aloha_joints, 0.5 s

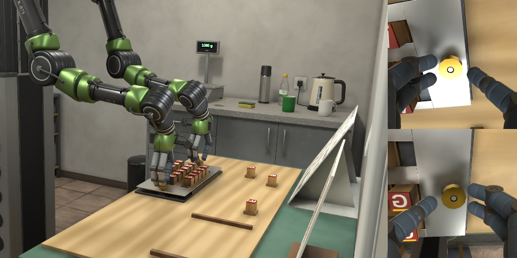R joints -3 17 67 37 -86 84, 561 -137 60, 1 -5 -100, 9 -99 5, 34, tips 0 -26 145, 12 25 147, -12 25 147. L joints -16 17 67 -38 -87 -84, 562 144 60, 0 -4 -100, 24 97 -4, 34, tips 0 26 145, 12 -25 146, -12 -25 147. Torso joints 806. Base. Camera 1074 -1175 442, -37 91 -19, 92 39 5
[-0.285, 0.299, 1.168, -0.658, -1.510, -1.464, 0.27, 0.000, 0.026, 0.145, 0.012, -0.025, 0.146, -0.012, -0.025, 0.147, -0.051, 0.300, 1.167, 0.651, -1.507, 1.467, 0.27, 0.000, -0.026, 0.145, 0.012, 0.025, 0.147, -0.012, 0.025, 0.147, 0.806, 0.000, 0.000, 0.000]

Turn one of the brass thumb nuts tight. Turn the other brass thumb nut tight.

[-0.195, 0.516, 0.834, -0.166, -1.993, -0.257, 0.28, 0.000, 0.026, 0.145, 0.012, -0.025, 0.146, -0.012, -0.026, 0.147, -0.138, 0.520, 0.827, 0.164, -1.991, 0.257, 0.28, 0.000, -0.026, 0.145, 0.012, 0.026, 0.147, -0.012, 0.025, 0.147, 0.805, 0.000, 0.000, 0.000]
